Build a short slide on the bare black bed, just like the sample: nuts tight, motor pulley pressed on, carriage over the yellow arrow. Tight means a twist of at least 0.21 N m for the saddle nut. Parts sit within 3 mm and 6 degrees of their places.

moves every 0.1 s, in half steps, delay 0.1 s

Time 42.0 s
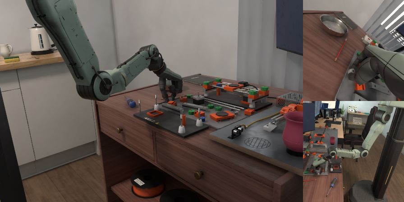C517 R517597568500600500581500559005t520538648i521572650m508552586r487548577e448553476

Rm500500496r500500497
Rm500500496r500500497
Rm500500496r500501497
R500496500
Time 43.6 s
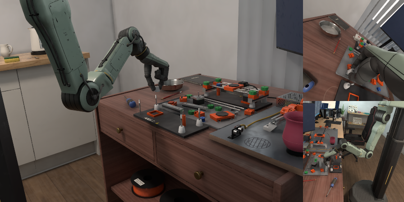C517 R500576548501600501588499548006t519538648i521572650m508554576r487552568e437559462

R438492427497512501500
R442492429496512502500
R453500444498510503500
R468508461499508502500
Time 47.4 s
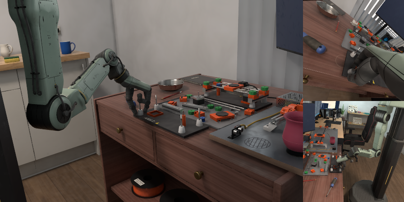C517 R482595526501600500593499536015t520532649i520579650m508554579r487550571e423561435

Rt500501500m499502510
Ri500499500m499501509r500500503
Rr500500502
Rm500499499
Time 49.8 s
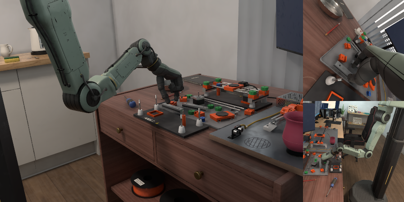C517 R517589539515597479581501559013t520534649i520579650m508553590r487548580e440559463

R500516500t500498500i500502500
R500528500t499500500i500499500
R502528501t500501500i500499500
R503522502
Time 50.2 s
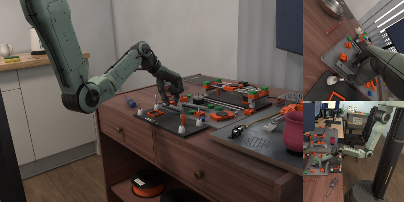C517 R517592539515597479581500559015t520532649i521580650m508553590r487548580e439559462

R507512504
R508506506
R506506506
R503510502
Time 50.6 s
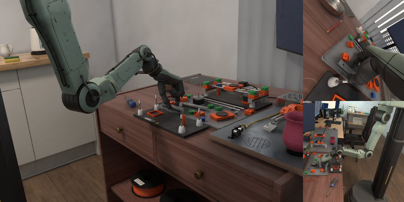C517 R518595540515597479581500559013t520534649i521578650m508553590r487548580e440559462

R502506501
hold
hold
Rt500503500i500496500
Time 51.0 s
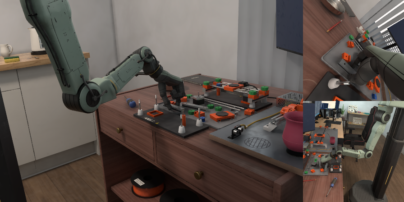C517 R519596541515597479581500559013t520534649i521578650m508553590r487548580e440559462

Rt500505500i501494500
hold
Rt500505500i501494500
Rt500503499i500496499
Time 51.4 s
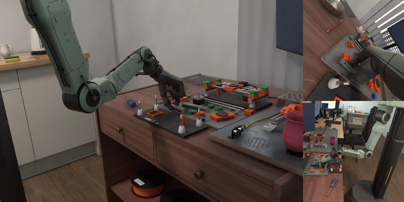C517 R519596541515597479581500559007t520537649i521574651m508553590r487548580e440559462

Rt501511497i502488496m500500497r500501498
Rt502519494i503481493m500499496r500500496
Rt502522493i503479492
Rt502522492m500500496r500500496
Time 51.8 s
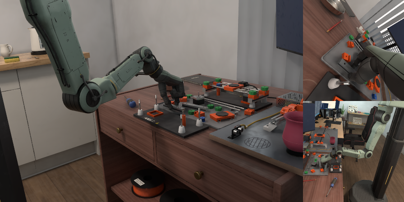C517 R519597541515597479581500559005t520538649i522572650m508552587r487549577e440559462

Rt502522493i503479492m500500496r500500497
Rr500500497
Rt503521493m500500496r500501497
hold
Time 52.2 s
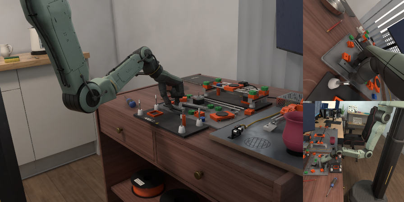C517 R519597541515597479581500559004t519539648i521571650m508552583r487548573e440559462

R500490500m500500496r500501497
R500470500
R500450500m500500497r500501497
R500438500
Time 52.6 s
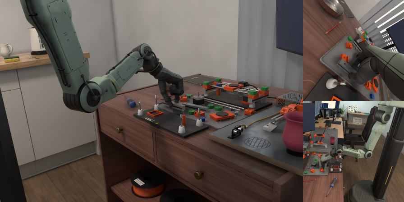C517 R519592541515597480581500559004t519539648i521571650m508553579r487550570e440558463

R498436499500494500500m500501498r500501498
R496436499500484500500
R485446494500470500500
R466462489500456500500
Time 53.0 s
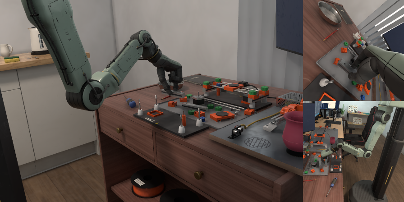C517 R518578541518597482575499566005t519539648i521571650m508554577r487551568e442558465

R457482485500446500500
R457494485500442500500
R458500486499442502500
R460502488501442503500
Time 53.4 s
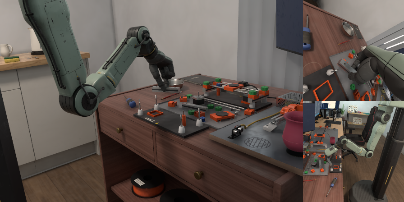C517 R509574538524597490543499590005t519539648i521571650m508554576r487551568e439560458

R460504488502442501500
R461504486502442501500
R461502486501442503500
R463502487499442502500
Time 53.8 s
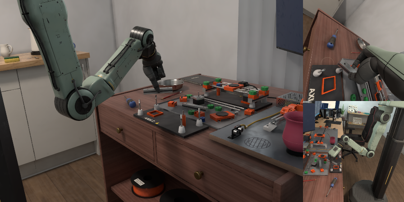C517 R500575536526597502500498600005t519539648i521571650m508554576r487551568e436560453

R465502488499444502500
R466502489501448503500
R472502491501456503500
R480502491499468502500
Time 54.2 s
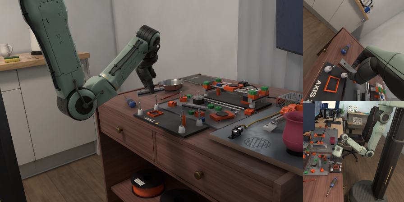C517 R493575534523596513460498591005t519539648i521571650m508554576r487551568e438560453

R486502495499480502500
hold
hold
hold
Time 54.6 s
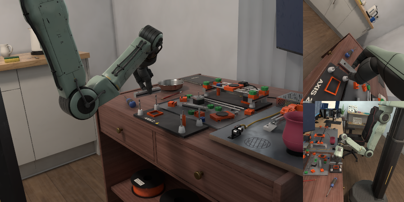C517 R490575533521597515449498586005t519539648i521571650m508554576r487551568e439560453

R501502498499492502500
R501506498497486501500t504522493m500501499r500501500
R500504500497490501500
hold
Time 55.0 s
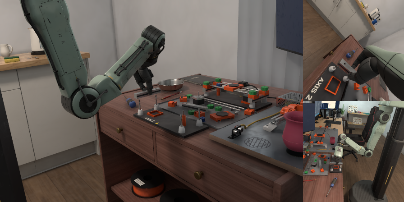C517 R490576533520597515443499582005t519539648i521571650m508554576r487551568e441560454

hold
hold
R501500498
R501502498
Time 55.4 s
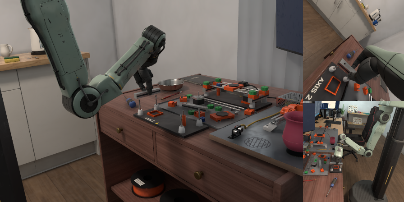C517 R490576533520597515443499582005t519539648i521572650m508555576r487552568e441560455

R500504500500498500500
R500506500
R500508500
R500508500
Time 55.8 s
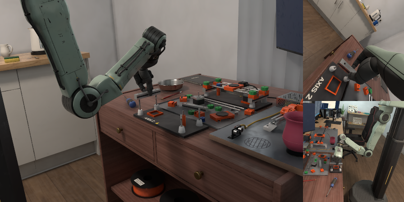C517 R490577533519597515442499582005t519539648i521572650m508555576r487552568e441560455

R500508500
R500508500
R500508500
hold
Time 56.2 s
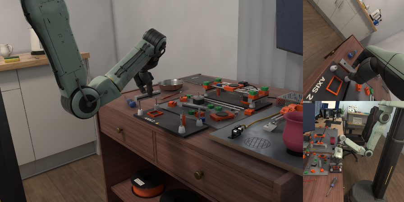C517 R490579533519597515442499582005t519539648i521572650m508555576r487552568e440560454

hold
hold
R500516500
R500532500
R500536500
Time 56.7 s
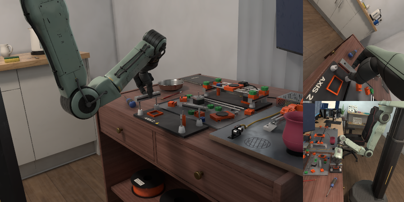C517 R490581533519597515442499582005t519539648i521572650m508555576r487552568e440560454

R500532500
R500526500
R500520500t503517495i503485495
Rt501506499i501495499
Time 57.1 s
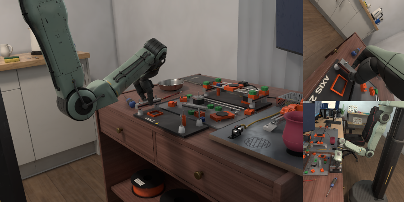C517 R490588533519597515442499582005t519539648i521572650m508555576r487552568e438560452

R500502500t500499500i500501500
hold
Rt500499500
Ri499500500
Rt500497500i499503500
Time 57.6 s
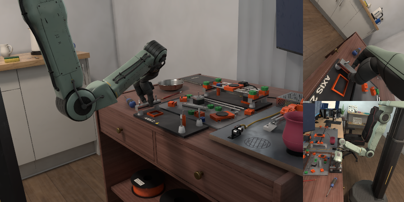C517 R490589533519597515442499582009t519536649i521574650m508555576r487552568e437560452

Rt500495500i499506500m500498503r500499503
Rm500499504r500499506
Rt500499500m500499509r500499506
Ri500501500m500500505r500499507
Rm500497506r500499506
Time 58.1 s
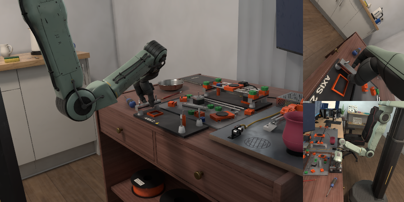C517 R490589533519597515442499582015t519532649i520580650m508553580r487551573e437560452

Rm500498505r500498505
hold
hold
R500476500m500501502
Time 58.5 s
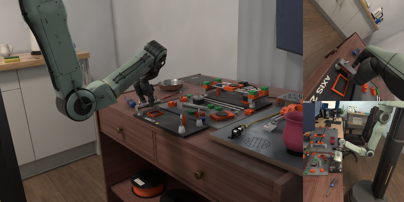C517 R490589533519597515442499582013t519533649i520580650m508550587r487549579e437560452

R504452501t500499500i500501500
R528448509499502502500t500495500i499504500m500501501
R555462518496506507500t500492500i499507500m500501501
R580484528493508510500t500489500i499510500
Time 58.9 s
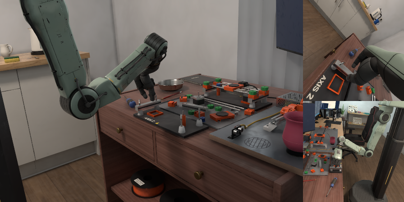C517 R493581534519597515443499582015t519532649i520581650m508551589r487548579e441560455

R596502533493508510500
R602510535493510510500
R602512535493512510500
R600512531494510508500
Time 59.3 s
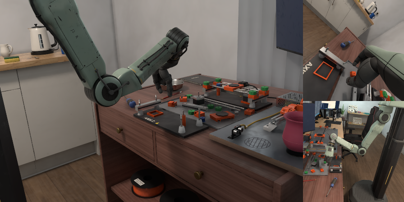C517 R512580540512599509448499585031t519522649i519591650m508552590r487548579e459553466

R595510531494510508500
R588510531496510507500
R581510526497508505500
R569508523497508505500
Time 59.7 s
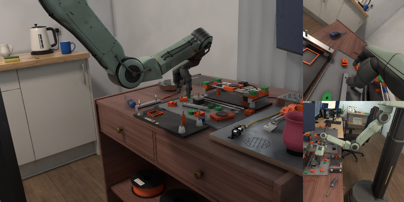C517 R533583547505600503455499589031t519521649i519591650m508552590r487548579e477542475

R557506519498506503500
R543506515499504502500
R534504511499504502500
R522502507
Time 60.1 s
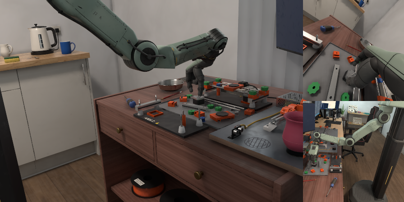C517 R545585551500600501458499591031t519521649i519591650m508552590r487548579e489530481

R509502504
hold
hold
R500500500
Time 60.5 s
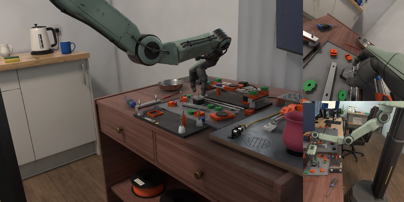C517 R548585552500600500459500591031t519521649i519591650m508552590r487548579e492527482

R500508500
R500522500
R500532500t500502500i500498500
R500532500
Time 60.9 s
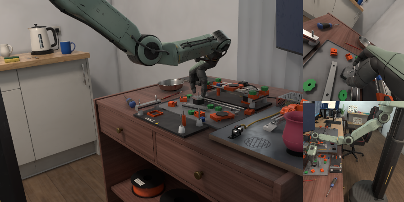C517 R548587552500600500459500591031t519521649i519591650m508552590r487548579e492527482

R501524498
hold
R500502500
Rt500501500i500497500
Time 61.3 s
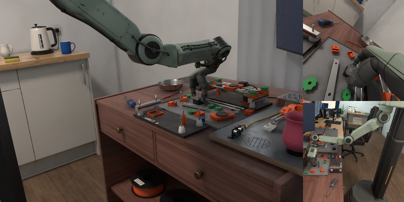C517 R548592552500600500459500591029t519523649i520589650m508552590r487548579e492527482

Rt500505500i500494500
Ri500493500
Rt500505500i500493500
Rt500501500i500497500
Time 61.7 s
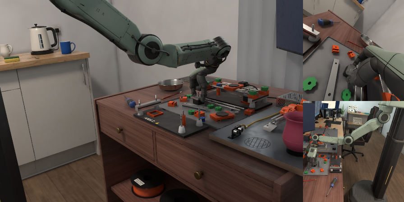C517 R548592552500600500459500591023t519526649i520584651m508552590r487548579e492527482

Rt501510498i502489497m500500499r500500499
Rt502520495i504479494m500500496r500500497
Rt503529492i505471491r500500496
Rm500500496
Rt502529492m500500496r500500497
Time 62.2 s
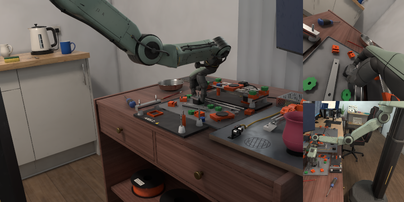C517 R548593552500600500459500591021t520527649i521582650m508552586r487548577e492527482

Rm500500496r500500497
Ri504472491m500500496r500500497
Rt503529492m500500496r500501497
R500496500m500500496r500501497
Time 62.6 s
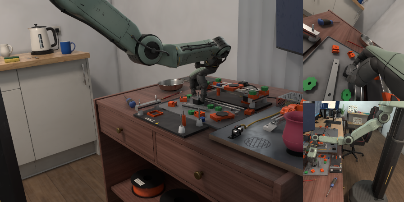C517 R548593552500600500460500591020t519527649i521582650m508552582r487548573e492527482

R498478499500504500500
R495460497500510500500m500501497r500501497
R482462490498518499500
R468474483500522500500
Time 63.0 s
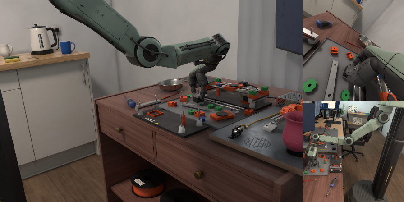C517 R548588552500600500463500593021t519528649i522582650m508553578r487550570e490529481

R461484479499524502500t504529492m500501499r500502499
R458488476499530502500
R452494475500536500500
R447498471500538500500
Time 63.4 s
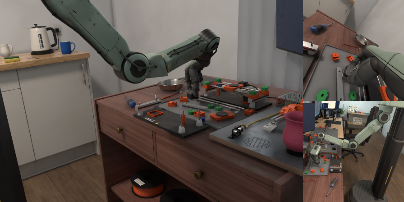C517 R540584547500600500482500598021t519528649i522582650m508554576r487552568e478541474

R442498468500542500500
R439498466500548500500
R434500462499552502500
R429500462499554502500
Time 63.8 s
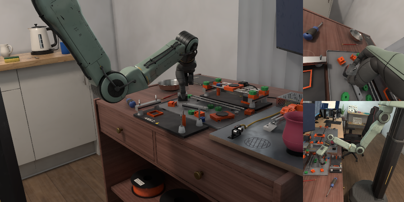C517 R528584540501600500515500599021t520528649i522582650m508554576r487552568e459553465

R428498461500556500500
R426498460500556500500t505529492i503472491
R428498461500556500500
R429500462499556502500
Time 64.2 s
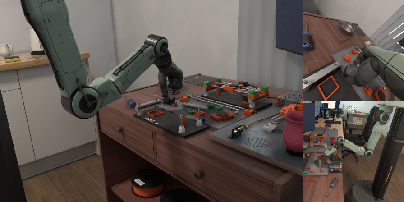C517 R512584531501600500555499583021t520528649i522582650m508554576r487552568e438560453

R440506467499546502500
R458514476499532502500
R476516486499518502500
R491508496498508499500
